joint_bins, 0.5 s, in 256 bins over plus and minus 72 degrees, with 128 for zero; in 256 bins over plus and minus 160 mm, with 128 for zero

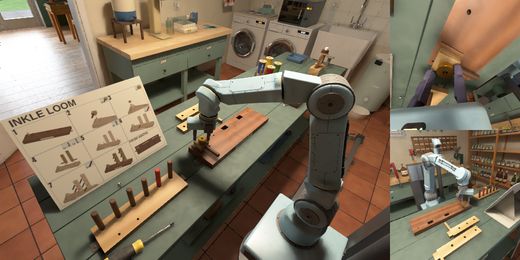R joints 3 14 24 98 -30 83 -136, 487 118 80, -1 -1 -100, -72 -70 2, 40. Torso joints 276. Camera 140 576 601, 51 -57 -65, -72 -70 5

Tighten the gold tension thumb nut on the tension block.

123 128 124 127 128 128 154 1 128
